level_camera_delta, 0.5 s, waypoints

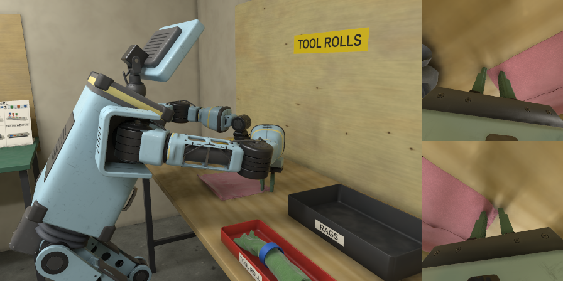R 202 488 1211, 0 100 1, 93 1 -37, 26. L 125 488 1447, 0 100 -1, -38 -1 -92, 26. Base. Camera 501, -1 24 97, 100 2 0

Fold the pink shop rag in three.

R500504501500500500492 L500504499500500501491 B500500500
